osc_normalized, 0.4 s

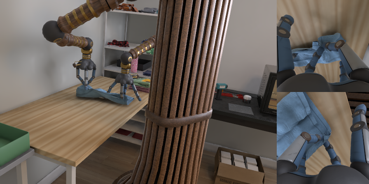R 405 50 839, 0 0 -100, -73 69 0, 0, tips 0 -10 176, 123 0 175, -1 9 176, -116 0 177. L 581 262 908, 0 0 -100, 36 93 0, 0, tips 0 11 177, 115 0 177, 0 -7 174, -116 0 177. Base. Camera -981 888 1427, 78 -54 -32, -54 -83 9

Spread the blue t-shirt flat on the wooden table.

[0.000, -0.005, 0.004, -0.001, 0.000, -0.043, 1.00, 0.000, 0.000, 0.000, 0.000, 0.000, 0.000, 0.000, 0.000, 0.000, 0.000, 0.000, 0.000, 0.025, -0.022, 0.029, -0.002, 0.003, -0.015, 1.00, 0.000, 0.000, 0.000, 0.000, 0.000, 0.000, 0.000, 0.000, 0.000, 0.000, 0.000, 0.000, 0.000, 0.000, 0.000]
